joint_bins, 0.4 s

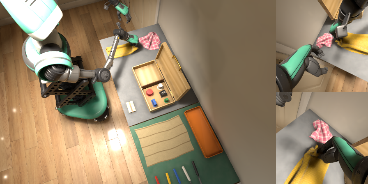R joints 55 7 -55 81 10 -83 56, 590 26 44, 1 -1 -100, 100 -7 1, 0, tips 14 37 125, 25 48 125, 6 50 126, -10 41 57, -22 41 52. L joints 85 59 -78 97 86 -54 -4, 574 201 142, 1 -1 -100, -77 64 -1, 44, tips 15 -17 124, 24 -76 125, 6 -76 125, -10 -41 65, -21 -39 60. Torso joints 231. Base. Camera 311 -826 1230, 13 35 -93, 94 -34 0

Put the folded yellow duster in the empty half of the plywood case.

133 128 133 135 131 117 124 0 128 128 128 128 128 128 128 128 128 128 129 127 128 128 128 128 128 128 128 128 128 128 117 128 128 128 128 128 128 128 128 128 128 128 128 128 128 128 128 128 128 128
